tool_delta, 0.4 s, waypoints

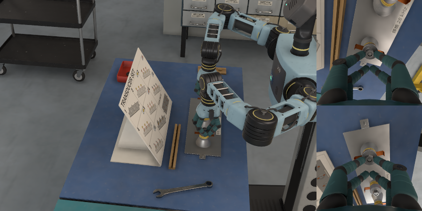R 222 1081 1605, 0 100 0, 96 0 -28, 16, tips 18 -16 131, 19 17 131, -19 8 128, -19 -8 128. L 201 1081 1366, 0 100 1, 98 0 20, 16, tips 19 17 131, 19 -16 131, -19 -7 128, -19 9 128. Base. Camera 1164, 1 58 82, 100 -2 0

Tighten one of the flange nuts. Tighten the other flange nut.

R504510499500500428506t500497500i500503500m500509502r500491502 L504510500500499427510t500505500i500496500m500489502r500510502 B500500500
